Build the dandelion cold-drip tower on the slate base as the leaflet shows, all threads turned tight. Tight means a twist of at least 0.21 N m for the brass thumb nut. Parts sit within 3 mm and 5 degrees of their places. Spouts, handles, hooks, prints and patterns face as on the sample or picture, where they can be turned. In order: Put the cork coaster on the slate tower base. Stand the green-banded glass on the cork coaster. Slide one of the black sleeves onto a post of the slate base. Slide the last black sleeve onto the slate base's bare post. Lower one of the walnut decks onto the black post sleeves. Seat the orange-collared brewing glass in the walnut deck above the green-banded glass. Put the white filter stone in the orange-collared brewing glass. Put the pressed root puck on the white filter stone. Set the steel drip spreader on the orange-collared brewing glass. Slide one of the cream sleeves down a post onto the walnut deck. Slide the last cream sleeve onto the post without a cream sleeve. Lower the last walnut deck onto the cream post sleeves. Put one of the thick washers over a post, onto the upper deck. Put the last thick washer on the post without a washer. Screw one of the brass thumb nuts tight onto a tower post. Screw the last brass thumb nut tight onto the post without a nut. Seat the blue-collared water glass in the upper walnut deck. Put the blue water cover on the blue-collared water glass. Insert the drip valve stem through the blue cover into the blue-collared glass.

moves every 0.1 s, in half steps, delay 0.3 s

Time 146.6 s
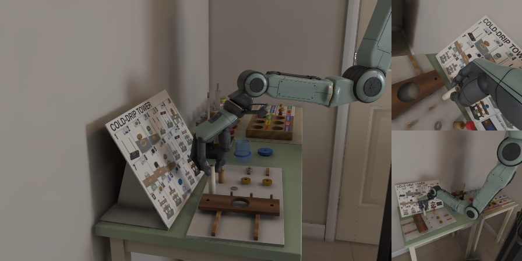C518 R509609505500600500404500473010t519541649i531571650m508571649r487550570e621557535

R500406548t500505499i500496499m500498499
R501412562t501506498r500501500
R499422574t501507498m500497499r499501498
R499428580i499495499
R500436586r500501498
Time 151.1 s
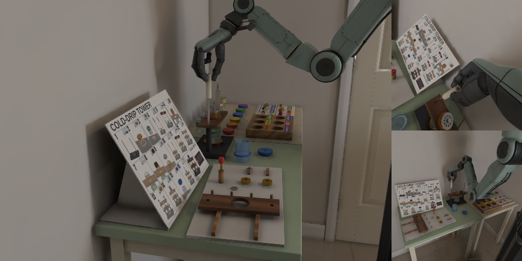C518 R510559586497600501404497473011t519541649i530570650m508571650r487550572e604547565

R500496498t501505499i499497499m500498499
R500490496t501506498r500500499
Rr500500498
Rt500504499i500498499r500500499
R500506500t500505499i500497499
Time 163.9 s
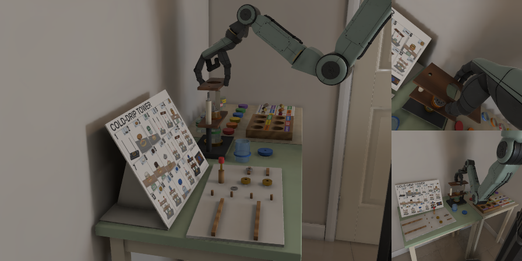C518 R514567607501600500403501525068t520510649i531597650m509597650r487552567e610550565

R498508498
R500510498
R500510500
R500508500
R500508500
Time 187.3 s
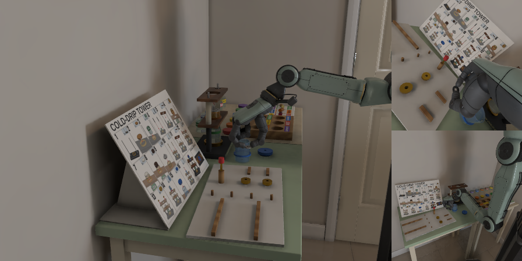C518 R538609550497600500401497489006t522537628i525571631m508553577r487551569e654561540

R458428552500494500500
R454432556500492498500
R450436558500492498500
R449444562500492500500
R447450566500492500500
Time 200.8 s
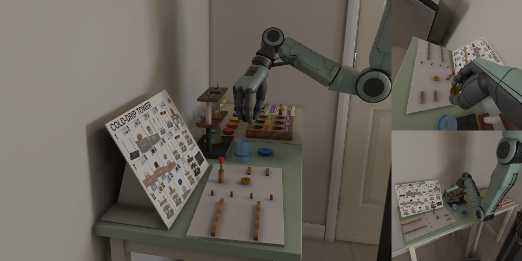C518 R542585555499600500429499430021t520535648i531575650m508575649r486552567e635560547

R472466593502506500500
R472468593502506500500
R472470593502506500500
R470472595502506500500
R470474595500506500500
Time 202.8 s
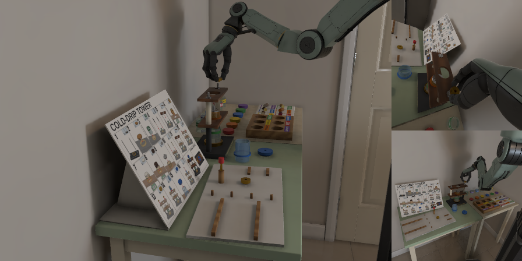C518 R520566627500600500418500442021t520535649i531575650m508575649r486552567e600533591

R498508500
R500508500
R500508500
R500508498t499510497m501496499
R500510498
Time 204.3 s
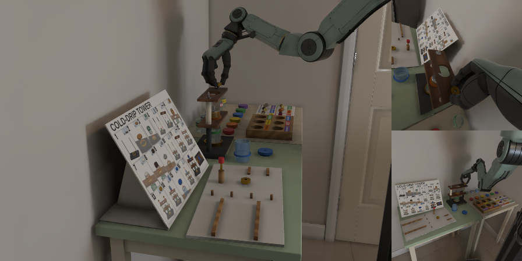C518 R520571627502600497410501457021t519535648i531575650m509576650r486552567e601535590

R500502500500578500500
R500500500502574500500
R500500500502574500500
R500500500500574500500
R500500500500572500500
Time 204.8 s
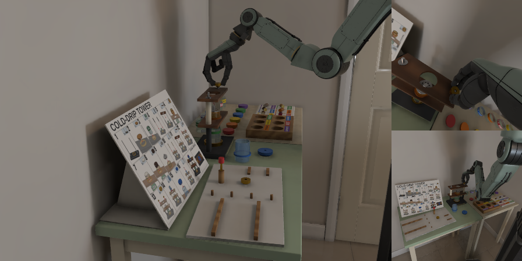C518 R520571627500600495403501524021t519535648i531575650m509576650r486552567e610547576

R500500500502572500500
R500500500502574500500
R500500500500576498500
R500500500500568498500t502510497
R500500500500540500500
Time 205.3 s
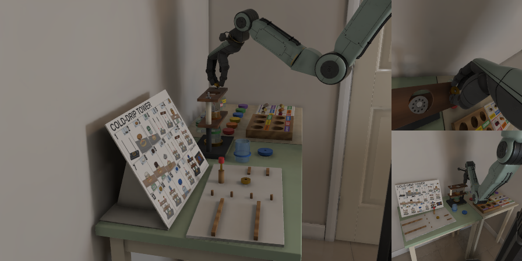C518 R520571627496600497448501585021t519535649i531575650m509576650r486552567e609549566

hold
hold
hold
R500502500502500494500t502507498i499496499m499497499
R500502500504500492500t500502500i500499500m500499500
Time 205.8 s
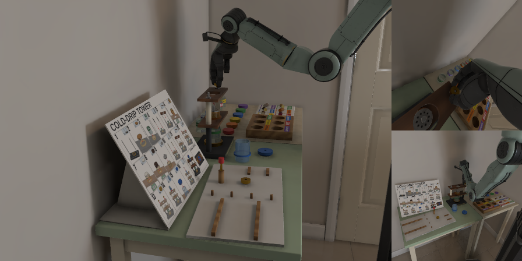C518 R520571627495600498485501599021t519535648i531575650m509575650r486552567e603547564

R500502500502500494500t499500500i500501500m500501500
Rt500499500
R500502510i500501500m500502500
R497502518t500499500i500501500
R483500517500494500500t500498500i500504500m500504500
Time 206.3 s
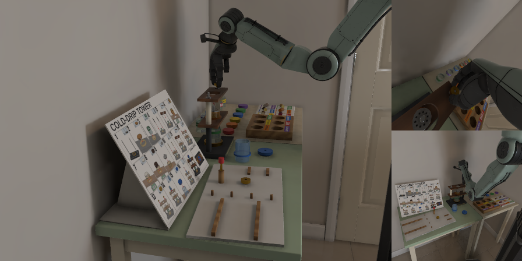C518 R520571627500600500485500599023t520534649i531576650m508576650r486552567e601546564

R473502513502486500500t500498499i500508500m500508500r500498504
R469502519502484502500t501500499m500507500r500497507
R473500525500484502500t502502499r500498509
R483498531500482500500t501505499r500499507
R493500532500482500500t500507499r500500505
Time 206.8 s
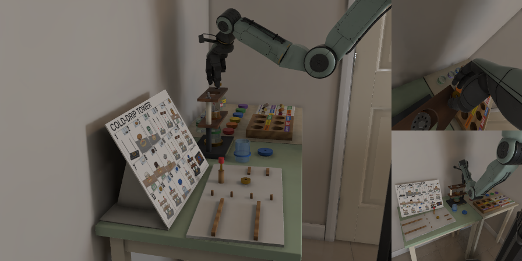C518 R516571630500600500478500598040t518523649i531582650m509582650r487550569e599544566

R507498532500484502500t497508499r500500503
R521498527502482502500t495507499
R531500515502482500500t493504500
R532502501500482500500t493500500
R527502487500482500500t494496501
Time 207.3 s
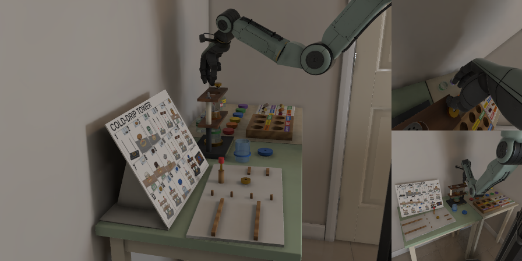C518 R513571637500600500464500593037t525529648i531584650m509585650r486549579e598542570

R521500475500482500500t497494501
R511500471500484500500t501495501
R501502470500484500500t503495501
R493500470500484500500t503496501
R483500471498484500500t505497501
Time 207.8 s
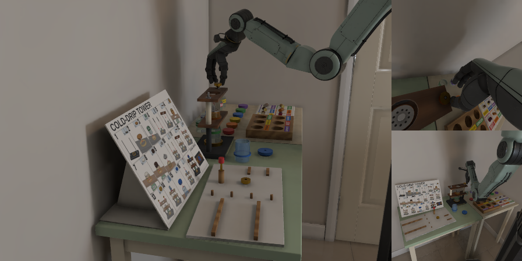C518 R520571636500600500449500586036t516529648i531584650m509585650r486549579e606547569

R473500475498484500500
R467500485500482500500t505501500
R466500497500484502500
R468500507500484502500t501503499
R475500519500484500500t500504499
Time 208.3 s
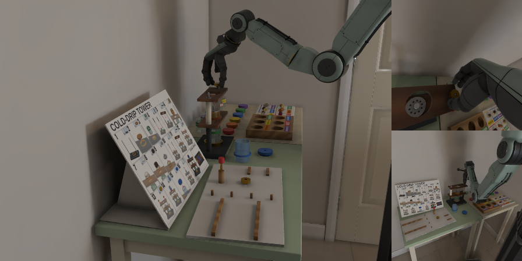C518 R516572628500600500436500577043t519523649i531584650m509585650r486549579e607548567

R481498525500484500500t498504499
R493498528500484502500
R505500530500484502500t496503500
R521500527500484500500t494502500
R531502519500482500500t493499500
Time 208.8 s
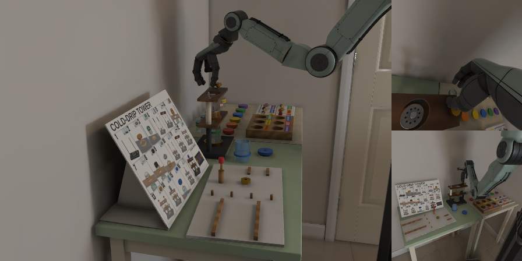C518 R509571631500600500424500565040t524526649i531584650m509585650r486549579e603544571

R534504505500482500500t493495500
R534504491500482500500t495493501
R527502479500484500500t497491501
R519502471500484500500t500492501
R509500470500484500500t501495501
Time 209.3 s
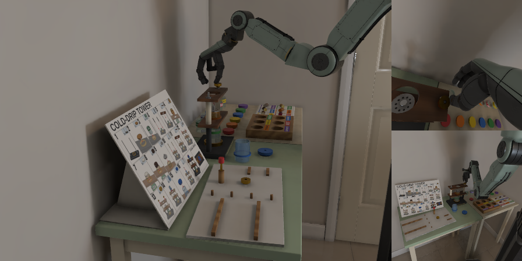C518 R514571636500600500415500553033t518533647i531584650m509585650r486549579e606545575

R501500468498484498500t503497501
R489500470498484498500t503500500
R481500475500484500500t503503500
R473500481500482500500t503505499
R470500489500482500500t502506499
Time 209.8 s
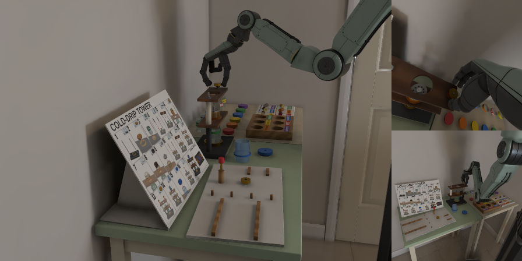C518 R517572628500600500408500538043t517522649i531584650m509585650r486549579e610548572

R468498501500484502500t501508499
R469498513500484502500t500508499
R477500525500484500500t498508499
R489500530500484500500t496506499
R505500532500484500500t495502500
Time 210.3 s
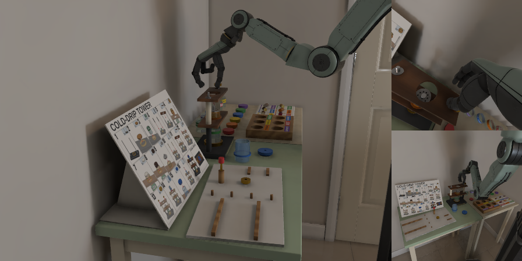C518 R510572624500600500403500523041t523525649i531584650m509585650r486549579e606545574

R517500529500484500500t494499500
R527500519500484502500t496496501
R530502507500484502500t497494501
R534504495500482500500t499492502
R529500485500482498500t501492501
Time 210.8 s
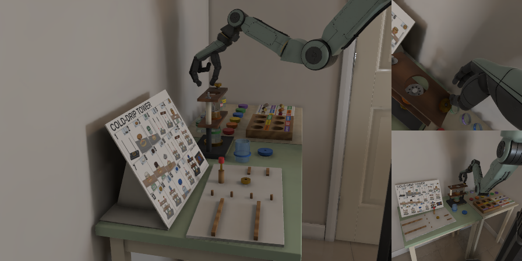C518 R509571631500600500400500508031t519535647i531584650m509585650r486549579e602540581

R523500477500484498500t503492501
R517500469498484500500t505495501
R505500468498484500500
R495500468500484500500t503501500
R485500471500484500500t502502500
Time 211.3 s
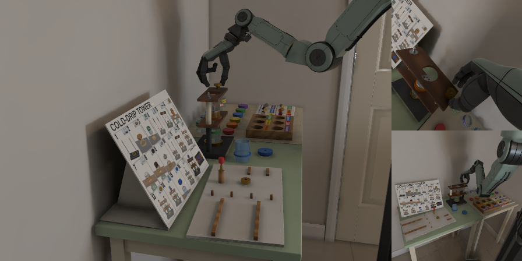C518 R517572628500600500400500491041t517524649i531584650m509585650r486549579e606542581

R479500477500484500500t502503499
R471498487500484500500t501505499
R468500495500484500500t499505499
R470500509500484500500t497506499
R477500521500484500500t496506499
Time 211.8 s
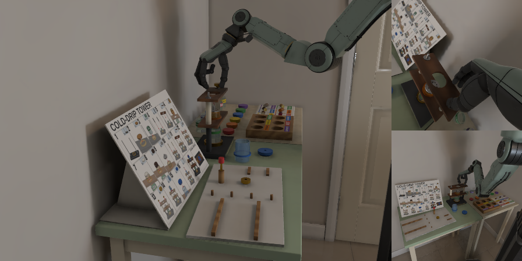C518 R514572621500600500403500476043t522523649i531584650m509585650r486549579e605542580

R489498530500482500500t493503500
R501500534500482500500t493500500
R515502531500484500500t493496501
R525502523500484500500t496494501
R533502513500484500500t498492501
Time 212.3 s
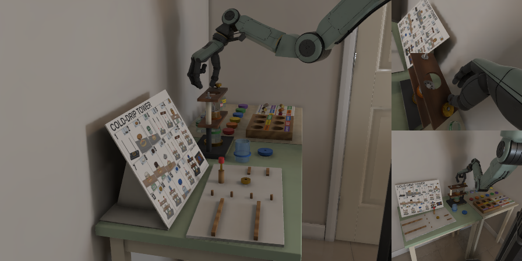C518 R508572624500600500408500460032t522533648i531584650m509585650r486549579e598535585

R536502502500484500500t501491501
R534502493500484500500t503492501
R529500487498484500500t505494501
R526498493t505498501
R520500505t503500500
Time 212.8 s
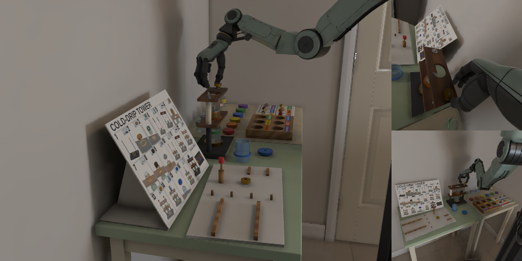C518 R515572628500600500415500447039t514527648i531584650m509585650r486549579e598532590

R510500508t501504500
hold
R500500502
hold
R500500498
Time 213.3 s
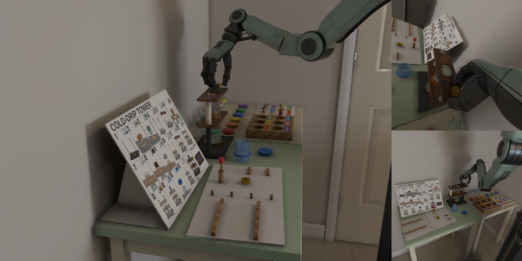C518 R520572627499600499419499442040t520525649i531584650m509585650r486549579e601534590

R492498494
R485500489
R491500478
R499500470
R495500468t501504499
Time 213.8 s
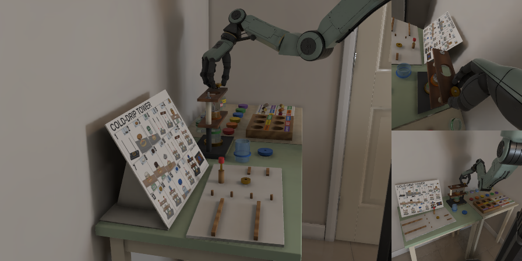C518 R519572626500600499419499442039t520527649i531584650m509585650r486549579e601534590

R487500469t501506499
R475500475t500508499
R465500486t499509499
R462500502t497508498
R465500518t495506498
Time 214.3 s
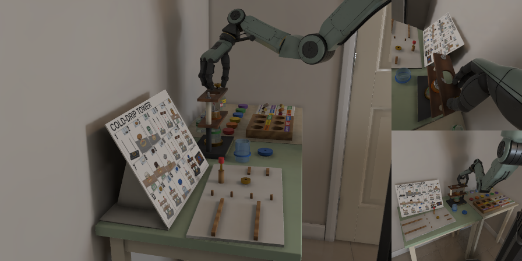C518 R517572619500600499418500442043t521523649i531584650m509585650r486549579e601536586

R477500531t494502499
R492500536t494499500
R507500534t497496501
R519498527t497494502
R527500517t500493502
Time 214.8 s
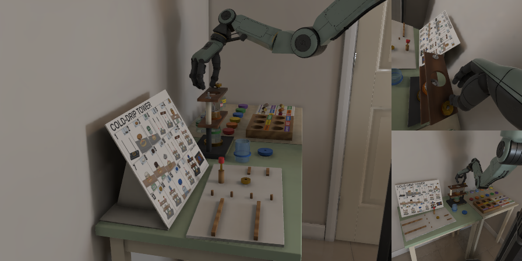C518 R509572622500600499418500442031t520535647i531584650m509585650r486549579e595531588

R530500509t501493501
R532502497t503493501
R529500485t505495501
R521500475t506498501
R511498470t505501500
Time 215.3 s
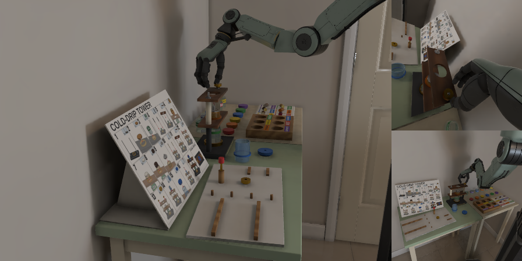C518 R514572628500600500419499442038t514528648i531584650m509585650r486549579e597530592

R497500468
R485500471t502504499
R475500477t500505499
R467500487t499505499
R464500502t497506499
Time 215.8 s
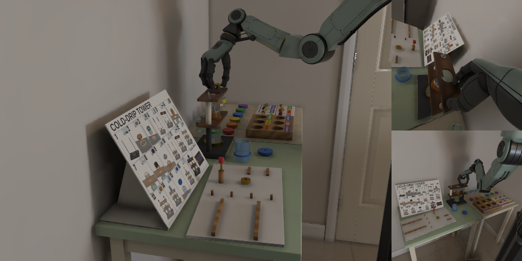C518 R518572621500600500418499442043t522523649i531584650m509585650r486549579e601536587

R467500515t495506499
R475498531t493503500
R490500538t492500500
R506500538t493497501
R519500531t495494501
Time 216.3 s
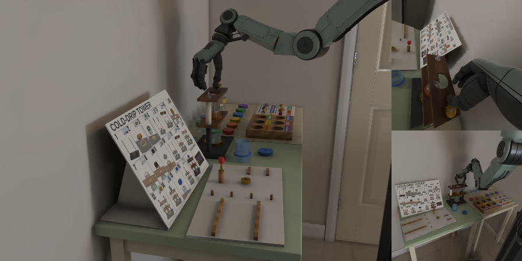C518 R510572619500600499418500442034t524532648i531584650m509585650r486549579e596533587

R529500521t498492501
R532502511t501492501
R534502499t503492501
R531500487t505494501
R523500475t506497501
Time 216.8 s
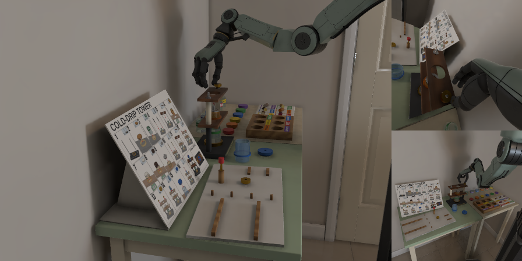C518 R512572627499600500419499442035t514531648i531584650m509585650r486549579e596530591

R511500469t505500501
R497500470t504502500
R485500473t502504500
R475500479t501505499
R467500487t499506499
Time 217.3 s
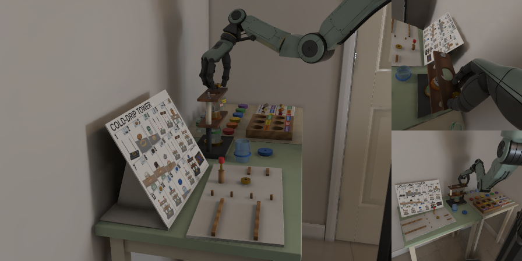C518 R518572622499600500418499442043t520522650i531584650m509585650r486549579e601536588

R464500502t497507499
R467500515t495506499
R475498531t493503499
R490500538t493500500
R506500538t493497500
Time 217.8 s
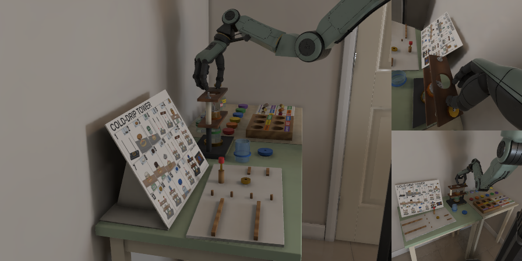C518 R511572618500600499418500442037t525529649i531584650m509585650r486549579e597534586

R519500531t495495501
R529500521t498493501
R532500509t500494501
R532500497t503495501
R529500487t505497501
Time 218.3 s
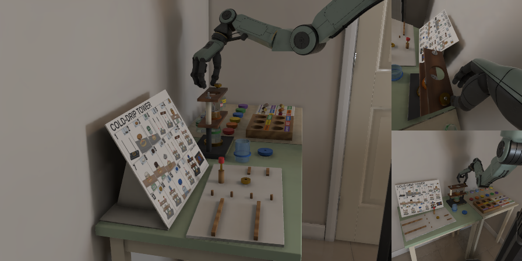C518 R511572627500600499418499442035t515531648i531584650m509585650r486549579e595529591

R519500475t505499501
R509500470t504501500
R497500468t503503500
R485500471t503505499
R475500477t501506499
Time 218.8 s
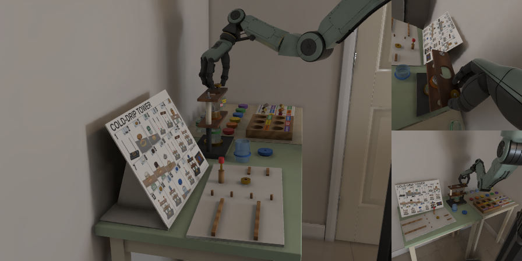C518 R518572624499600500418499442043t517522650i531584650m509585650r486549579e600534589

R467500483t499508499
R469500487
R481500489t495505499
R512500495t498500500
R540498504
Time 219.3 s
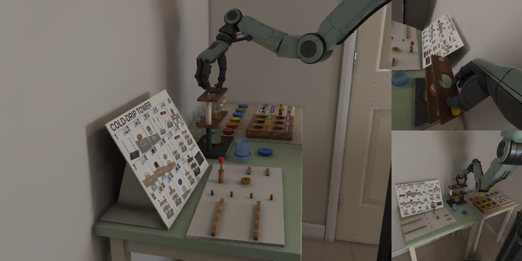C518 R513572617500600499418500442038t523527649i531584650m509585650r486549579e599536585

R547498520t500498500
R536500536
R516502549t500499500
R498502550
R493500530
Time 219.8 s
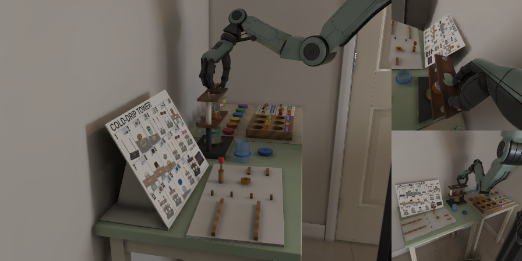C518 R519572619499600500419499442037t520528649i531584650m509585650r486549579e602538585

R498498508
R502496498502500500500
R502498498
R500502498
R490502494
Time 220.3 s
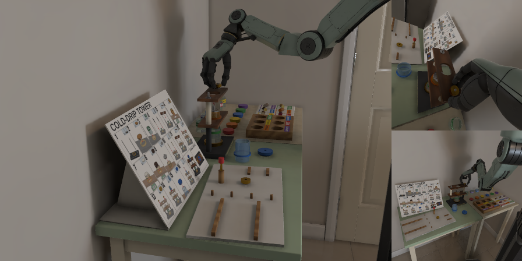C518 R520572628500600499419499442038t520528649i531584650m509585650r486549579e601534590

R485500487
R491498476
R501498470
R497500466
R487500467t502507499
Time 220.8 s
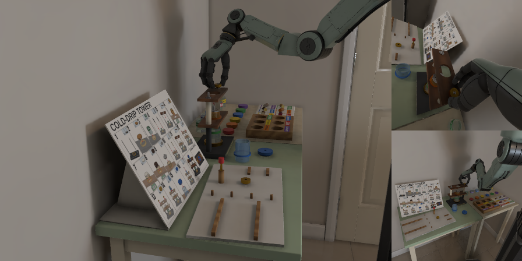C518 R518572626500600500419500442040t519526649i531584650m509585650r486549579e600534590

R475500475t500507499
R465500486t499509499
R464500504
R467500517t496503500
R475498529t493502499
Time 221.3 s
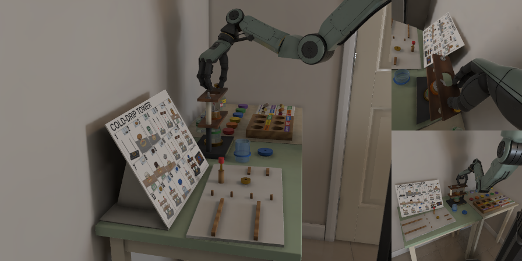C518 R515572618500600500419500442039t522527649i531584650m509585650r486549579e600536585

R490498536t493499500
R506500536t494496500
R517500531t496494501
R515500525t499494501
R511500522t501493501
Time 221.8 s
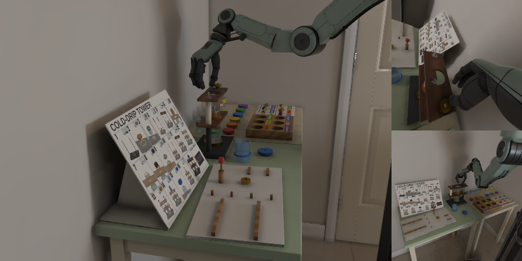C518 R509572624500600500419500442032t518533648i531584650m509585650r486549579e594530589

R519500513t502497500
R532500505t503499500
R540500492
R537500484t502501500
R522500489
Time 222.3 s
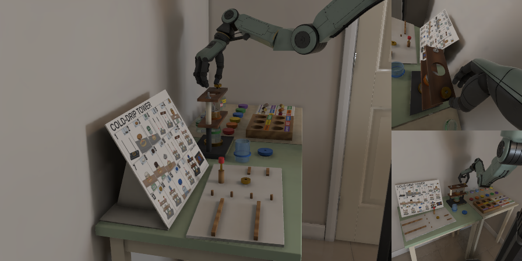C518 R514572629500600500419500442039t517527648i531584650m509585650r486549579e596529593

R506500496
hold
hold
R500500502t500501500i500498500m500498500
R500502502t500505500i500495500m500495500
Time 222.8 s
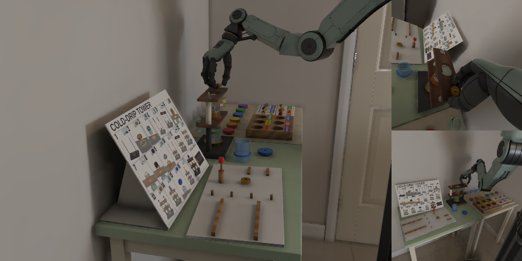C518 R520572627500600500419500442038t520527648i531584650m509585650r486549579e601534590

Rt500508500i500491500m500492500
Rt500510500i500490500m500490500
Rt500509500i500495500m500495500
Rt500499500i499499500m500499500
R500500500500508500500t501510497i498494498m499496498r500500499
